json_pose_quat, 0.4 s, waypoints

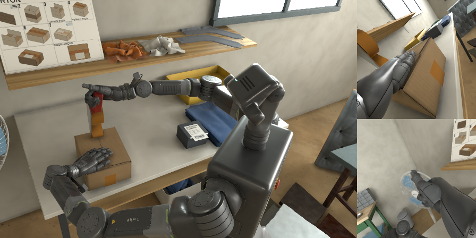R 582 41 1163, -4 94 -32, 94 15 30, 0, tips 66 94 79, 22 44 73, 5 42 70, -12 44 73, -30 52 82. L 558 54 847, 0 -44 -90, 2 90 -44, 29, tips 51 -105 74, 27 -145 95, 4 -153 102, -18 -145 97, -40 -123 85. Base. Camera -81 680 1805, 34 -72 -60, -86 -49 10
{"right": {"position": [0.582, 0.041, 1.163], "rotation": [0.349, -0.459, -0.672, -0.465], "gripper": 0.000, "thumb": [0.066, 0.094, 0.079], "index": [0.022, 0.044, 0.073], "middle": [0.005, 0.042, 0.070], "ring": [-0.012, 0.044, 0.073], "little": [-0.030, 0.052, 0.082]}, "left": {"position": [0.558, 0.054, 0.847], "rotation": [0.002, 0.007, 0.974, -0.228], "gripper": 0.029, "thumb": [0.051, -0.105, 0.074], "index": [0.027, -0.145, 0.095], "middle": [0.004, -0.153, 0.102], "ring": [-0.018, -0.145, 0.097], "little": [-0.040, -0.123, 0.085]}, "base": [0.000, 0.000, 0.000]}

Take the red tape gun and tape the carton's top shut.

{"right": {"position": [0.562, 0.057, 1.156], "rotation": [0.336, -0.452, -0.683, -0.464], "thumb": [0.064, 0.096, 0.079], "index": [0.022, 0.044, 0.070], "middle": [0.005, 0.042, 0.067], "ring": [-0.012, 0.044, 0.070], "little": [-0.029, 0.051, 0.080]}, "left": {"position": [0.558, 0.056, 0.844], "rotation": [0.000, 0.006, 0.975, -0.221], "gripper": 0.027, "thumb": [0.052, -0.105, 0.074], "index": [0.027, -0.145, 0.096], "middle": [0.003, -0.148, 0.108], "ring": [-0.018, -0.143, 0.099], "little": [-0.040, -0.123, 0.086]}}
